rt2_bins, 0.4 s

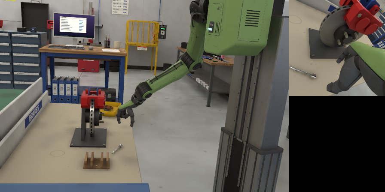R 283 -495 135, -4 -1 -100, 62 -78 -2, 42, tips 15 8 125, 15 86 126, 6 43 74, -10 40 66. Base. Camera 746 923 679, -36 -90 -25, -93 35 6

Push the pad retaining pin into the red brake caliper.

0 134 129 109 130 120 147 142 128 128 128 128 128 128 128 128 128 128 128 128 128 128 128
